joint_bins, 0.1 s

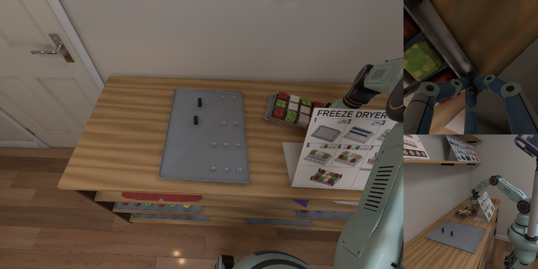R joints 20 52 71 2 53 144, 584 -214 53, 0 1 -100, -97 -25 0, 11, tips 0 -12 145, 12 7 145, -12 7 146. Torso joints 318. Base. Camera 39 221 698, 55 9 -83, 16 -99 0

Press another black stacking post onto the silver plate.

128 130 127 128 127 128 61 128 128 128 128 128 128 128 128 128 128 128 128 128
